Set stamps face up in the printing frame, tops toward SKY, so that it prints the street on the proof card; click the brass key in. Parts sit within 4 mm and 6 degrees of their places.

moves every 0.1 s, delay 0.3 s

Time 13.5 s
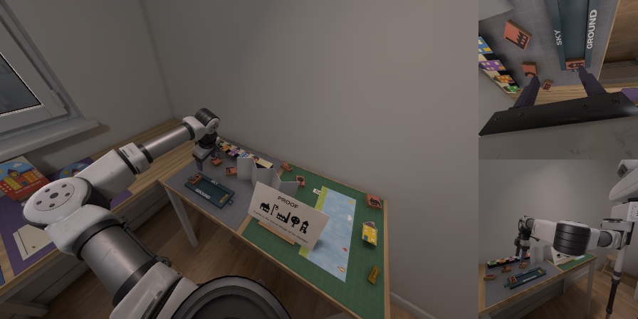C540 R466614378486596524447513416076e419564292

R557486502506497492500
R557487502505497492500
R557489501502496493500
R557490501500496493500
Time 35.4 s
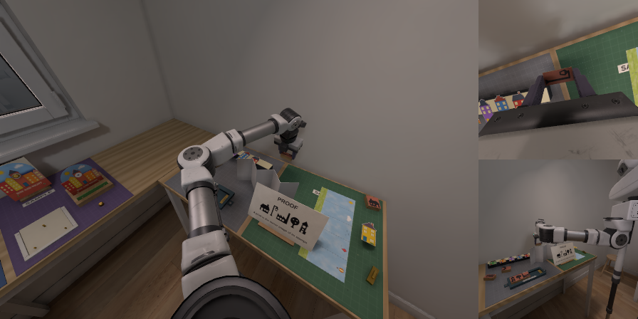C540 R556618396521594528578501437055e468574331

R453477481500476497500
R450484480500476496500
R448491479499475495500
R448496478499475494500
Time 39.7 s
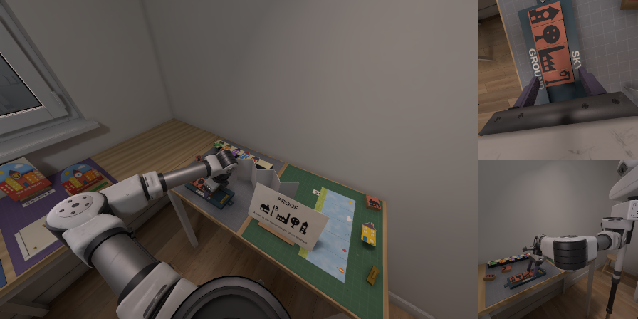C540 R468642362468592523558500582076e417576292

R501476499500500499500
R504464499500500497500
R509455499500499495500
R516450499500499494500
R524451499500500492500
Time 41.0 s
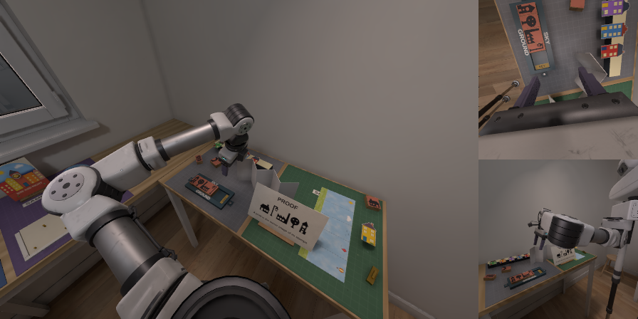C540 R493604360490596525555484582076e423562298

R558497497503499490500
R558500498503499491500
R558501497502499492500
R558503497501499493500
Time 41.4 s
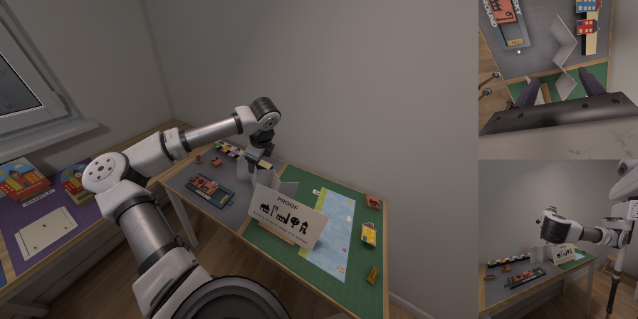C540 R517599358503596529551474582076e433562309

R557504496500499494500e538503525
R556505496498499495500
R557506496497499496500
R557506496496499496500
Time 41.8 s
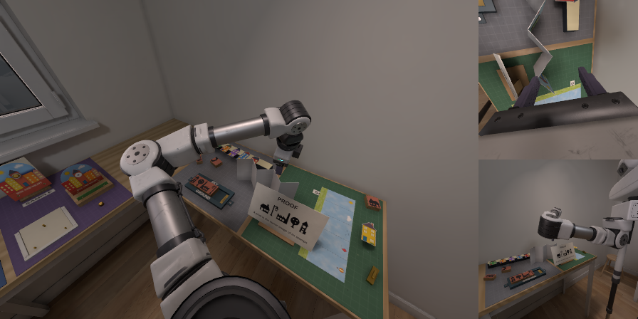C540 R542599357513594532546466582076e447561319

R557506495494499496500
R555508494493499496500
R555509494492499496500
R556510494491499496500
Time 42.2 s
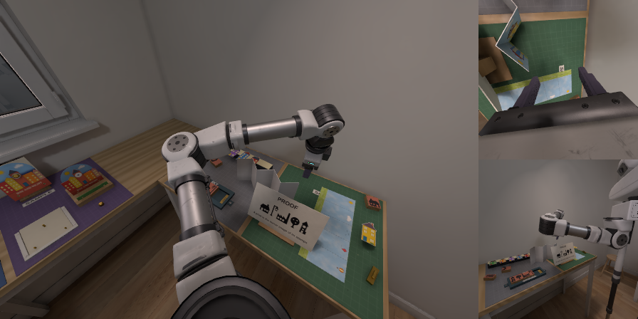C540 R565601355518594528543467584076e465562328

R556512494490499496500
R555513494490500496500e550518504
R554515494490500496500e549519501
R554518493490500495500
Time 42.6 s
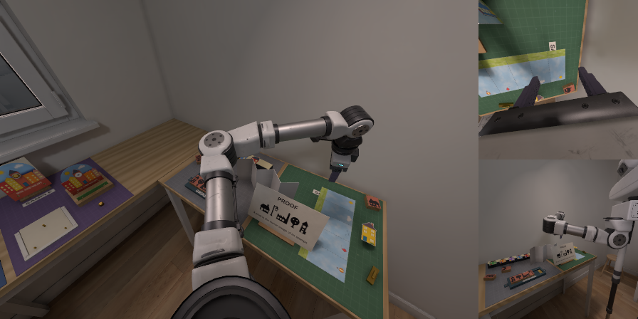C540 R588605352522596517540475588076e486565333

R553521493490500495500
R550526494490500495500
R546531495491500495500
R539535496492499495500
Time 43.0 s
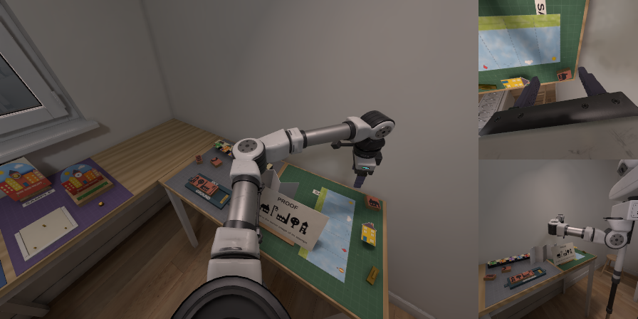C540 R611611349527596502538487591076e507572334

R529537497494499496500
R518532498496500497500
R509523499498500497500
R504514500
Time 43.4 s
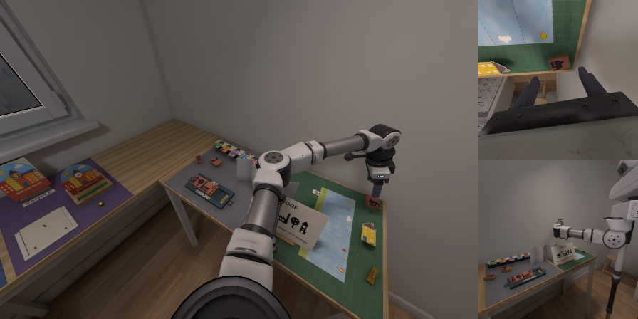C540 R631624346533594489537497593076e524580330

R501508501
hold
R499501500
hold
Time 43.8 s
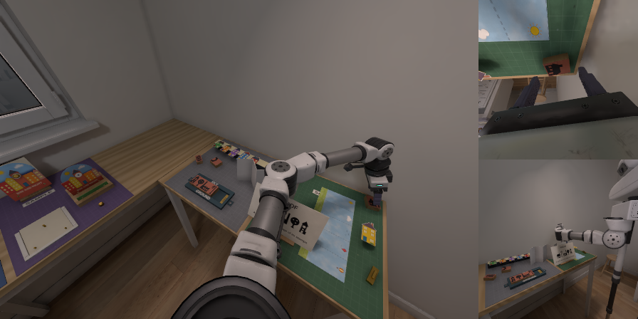C540 R636634345536592485537500593076e528586328

R500500500
hold
R501502499
R503507498
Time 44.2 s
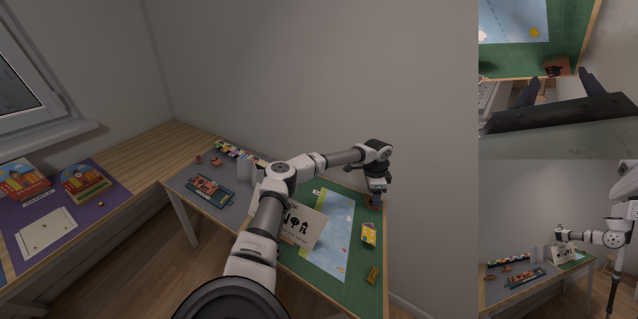C540 R636635345537592486537500593076e527587328

R505512497
R505514497
R505513497
R504511498
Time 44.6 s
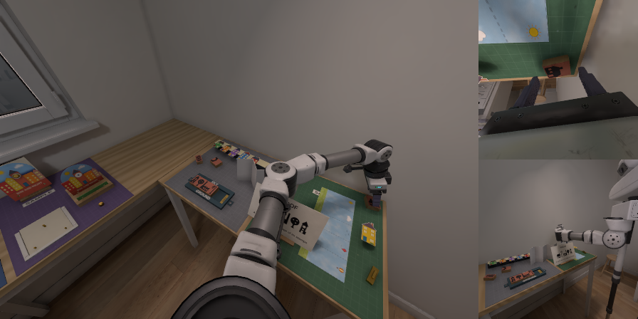C540 R636636345537592486537500593076e528587328

R503508499500500501460
R502504499500500501460
R501502499500500500460
hold
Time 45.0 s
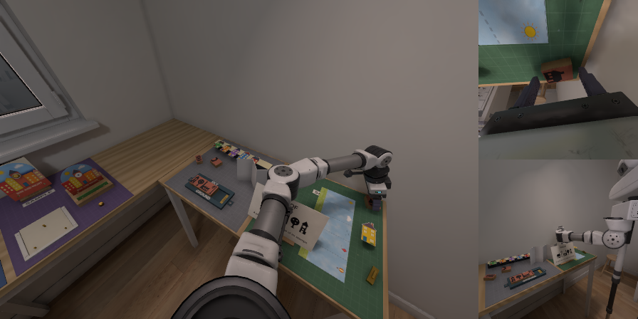C540 R638642343537592486537500593076e530590327

R500500501500500500460
R501500500500500500460
R501500500500500500490
R500500500500500500490
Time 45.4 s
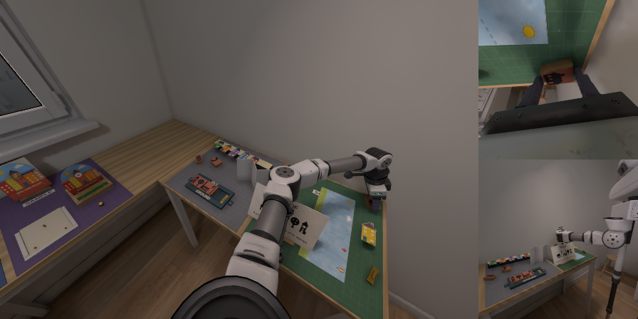C540 R639643343536592486537500593055e530590326

R500500500500500500490
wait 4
R500491500
R499481500
R495468501501500500500
R490459501502501500500
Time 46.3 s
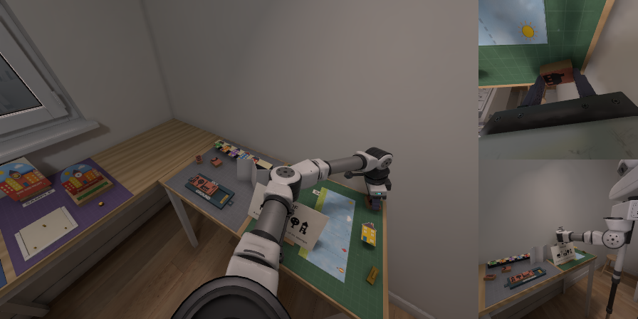C540 R639643343536592486537500593055e531590326

R481454502504501501500
R472455503505500501500
R462460504507500501500
R456465505508501502500e458483510
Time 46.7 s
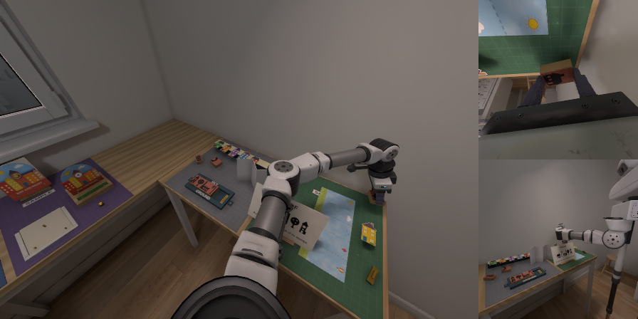C540 R637631344536592487537498593055e528584328

R451471505508501503500
R449476505509500503500
R446480506510500504500
R445483506510500505500
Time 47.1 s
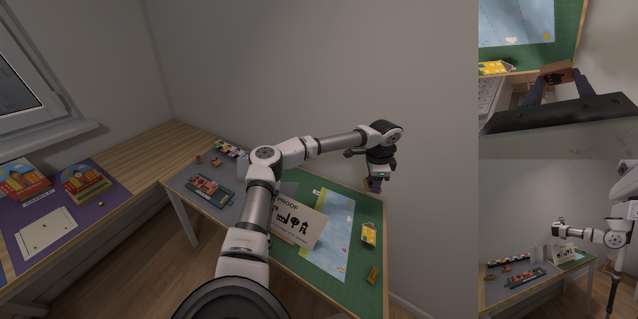C540 R623614345535594496538490592055e514575333

R444486506510500505500
R444488506511501505500
R443490506510501506500e453491493
R443491506509500506500e454491490
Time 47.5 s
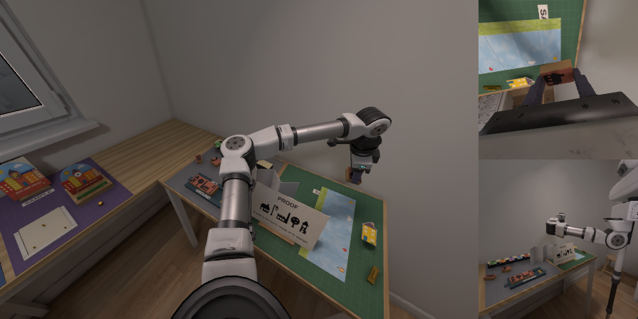C540 R601604348530595510539479590055e494567334

R443492506508500506500e453492487
R442493506507501506500
R442494505504501506500
R443495504502501505500
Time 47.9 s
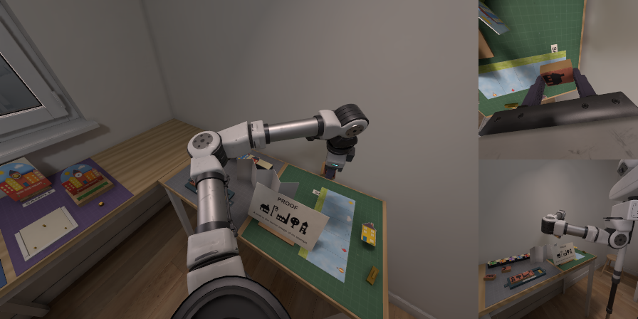C540 R577601351524594523541468586055e474563331

R443495503500502504500
R443495503499502504500
R443497502496502503500
R444499502494502502500
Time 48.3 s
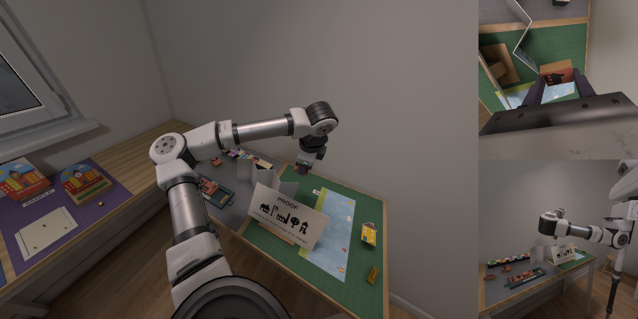C540 R553598353517594530545465582055e455561324

R444502502492503501500e465517474
R444504501490503500500
R444508500488503498500
R445510500488503497500
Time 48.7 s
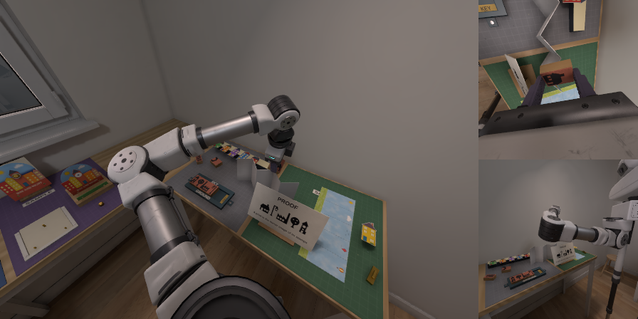C540 R530597354514596525549471582055e437563313

R447515500488503496500e477514473
R449520500487503496500e481508475
R453526500487503495500e483513476
R457532500488503494500e487512480
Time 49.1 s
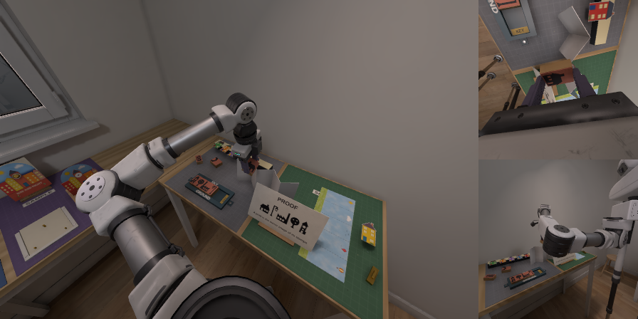C540 R506600355518598509552483584055e425572302

R464540500490503494500e489513483
R472544500491503494500e493517488
R482546499493502495500e498524495
R489542500494501497500
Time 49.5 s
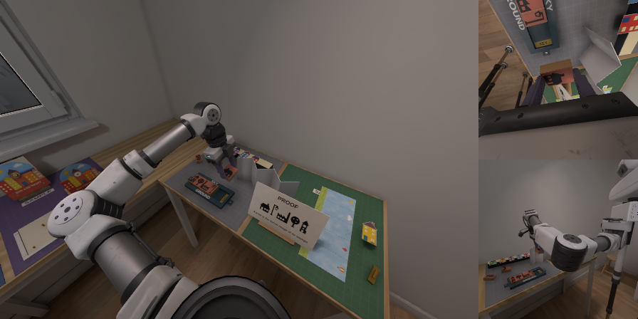C540 R487609355525596490555494583055e418576292

R495531500
R498520499499501499500
R499510500
R500505500
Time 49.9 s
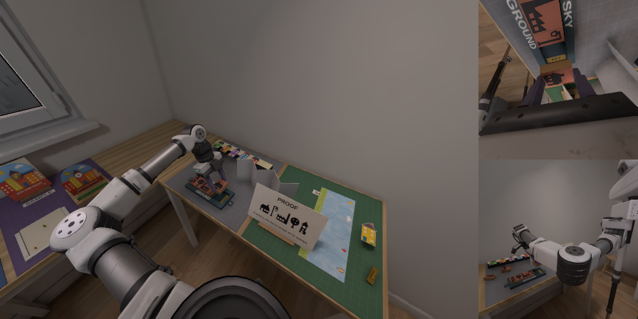C540 R478629355531593479557499582055e416586289

hold
hold
R500500500
hold
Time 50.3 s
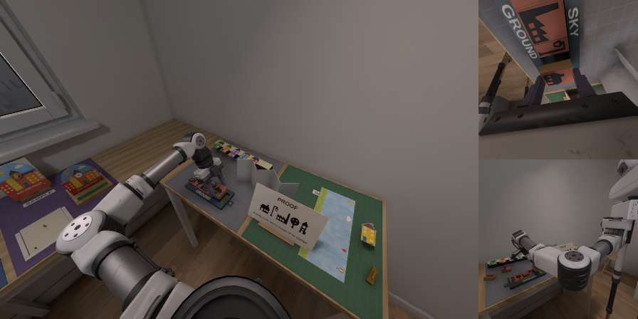C540 R477634355532592478558500581055e416589288

R500501500
R499505502500499500500
R498511503
R498513502
R499512501
R499509500
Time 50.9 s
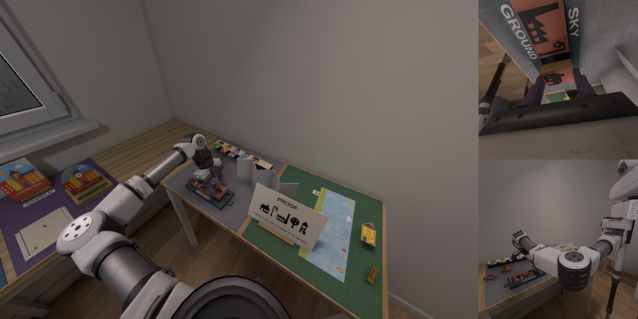C540 R477635355532592478558500582055e416589288

R499508500e500506500
R498506501e500506500
R497504502
R498501502
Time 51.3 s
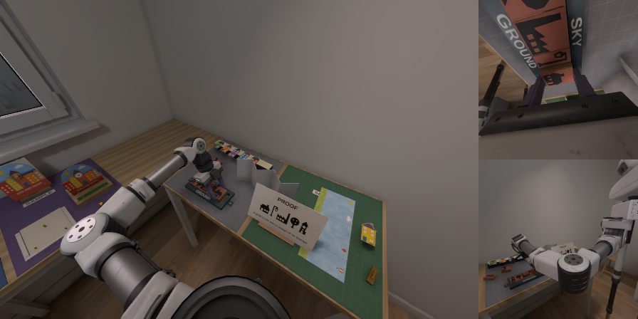C540 R477640356532592478557500582055e416592288

hold
hold
R500501500500500500517
hold
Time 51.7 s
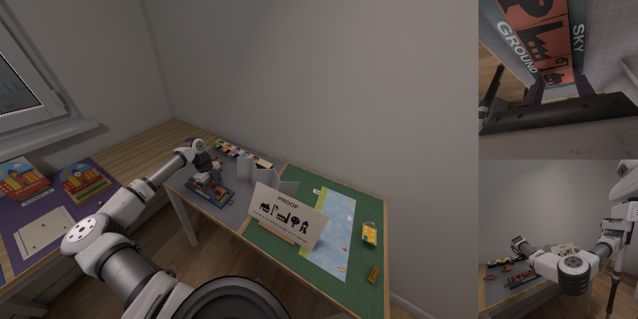C540 R476641357532592478557500582055e416592288

hold
hold
R500500500
hold
R500495500
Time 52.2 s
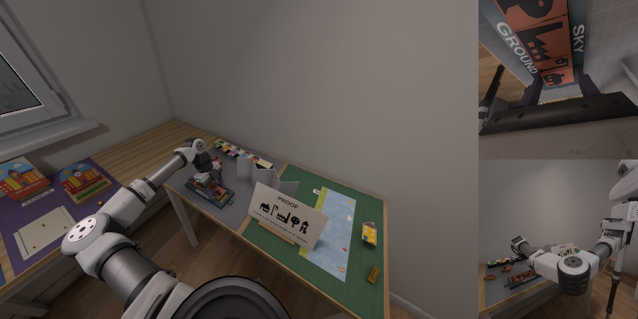C540 R476641357532592478557500582071e416592288

R500488500
R501477500502502501500
R502466499505507501500
R507457496509512502500
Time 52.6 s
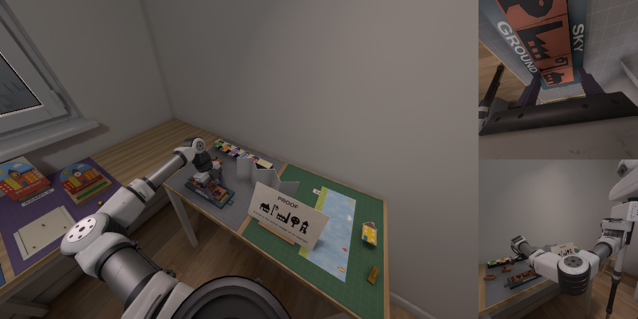C540 R476640356532592478557500582072e416591288

R514453493513517503500
R522455488516521505478e498477499
R528460485517523506500e501480502
R534467481518525507500
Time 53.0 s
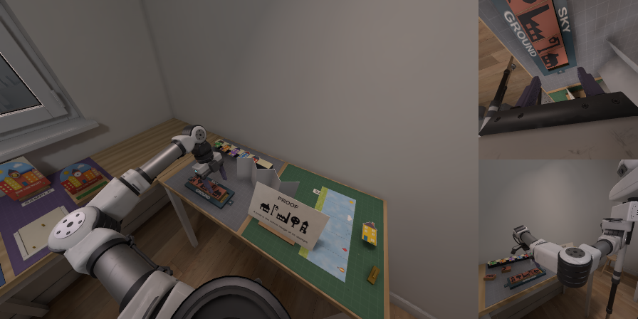C540 R478625355528595483567493574072e416584288

R539472479518527507500
R543479477516528508500
R545483477515530508500
R546487476514531508500
